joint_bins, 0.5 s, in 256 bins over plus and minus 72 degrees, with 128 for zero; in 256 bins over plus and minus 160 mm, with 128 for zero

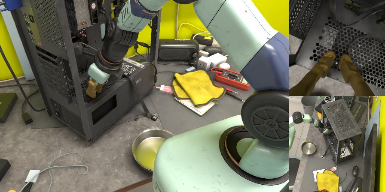R joints -24 43 97 30 15 -45, 434 197 168, 35 30 -89, 65 -76 0, 10. Torso joints 757. Camera -61 265 564, 69 -32 -65, -39 -92 3

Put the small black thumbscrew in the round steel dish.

128 128 128 128 128 128 1 128
